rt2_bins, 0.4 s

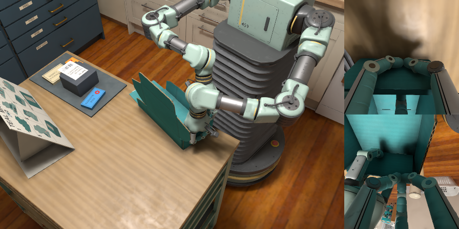R 477 90 88, 18 33 -93, -84 55 3, 0, tips 0 -8 146, 5 3 144, -7 4 145. L 544 98 29, 0 -1 -100, 90 43 0, 11, tips 0 12 144, 9 0 142, -16 -11 146. Base. Camera 1103 551 1031, -44 -46 -77, -71 70 -1

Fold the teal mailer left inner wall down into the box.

0 128 128 117 130 126 128 255 128 128 128 128 128 128 128 128 128 127 129 126 128 128 128 231 128 131 130 133 123 131 126 128 129 128 128 128
